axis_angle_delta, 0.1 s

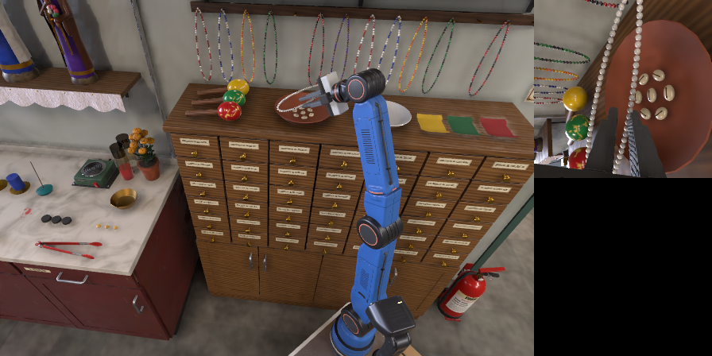R 772 -85 1463, 83 4 -56, -55 -8 -83, 15. Camera 54 654 2055, 57 -45 -69, -62 -79 0

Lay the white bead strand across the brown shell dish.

position: 0.0 -0.1 -0.7; rotation: -0.08 0.94 0.32 1.6; gripper: 1.4
